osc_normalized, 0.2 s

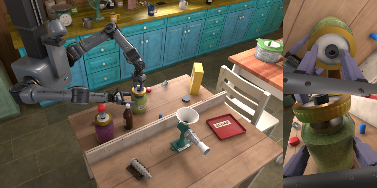R 511 233 121, 78 57 -26, 59 -81 0, 94. L 552 265 216, 0 0 -100, 96 -27 0, 50. Base. Camera 983 -871 1180, -26 72 -64, 94 35 2

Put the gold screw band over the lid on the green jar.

[0.000, 0.000, 0.000, 0.000, 0.000, 0.000, -1.00, -0.001, 0.000, 0.003, 0.000, -0.002, 0.537, -0.77, 0.000, 0.000, 0.000]
